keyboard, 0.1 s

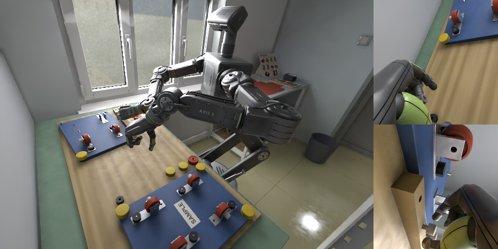R -333 512 875, -52 54 66, -79 0 -62, 17, tips 15 25 125, 15 69 125, 6 44 74, -10 40 66, -21 39 59. L -132 389 469, 0 100 0, 99 0 -12, 37, tips 15 -11 124, 15 -82 125, 6 -44 74, -10 -41 66, -21 -39 60. Base. Camera 565, 4 52 85, 100 -8 0

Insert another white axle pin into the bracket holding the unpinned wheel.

R> x9 thumb 0 4 0 index 0 -3 0
